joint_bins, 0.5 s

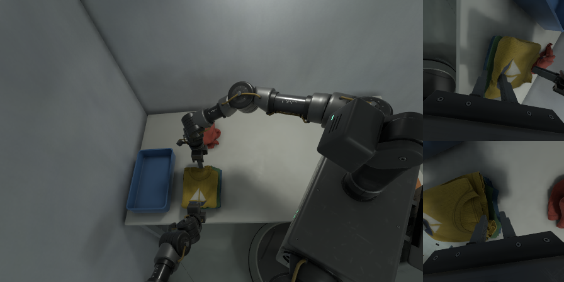R joints 85 0 -122 50 -56 26 -64, 609 -66 71, -10 18 -98, 51 -83 -20, 28. L joints 69 42 -109 110 -20 -23 -12, 492 126 66, 33 -54 -77, 40 -66 63, 28. Torso joints 796. Base. Camera 152 286 1074, 40 -40 -83, -83 -53 -14

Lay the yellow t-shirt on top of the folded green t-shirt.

140 143 133 151 118 113 139 74 146 130 125 145 90 119 158 73 128 128 128 128
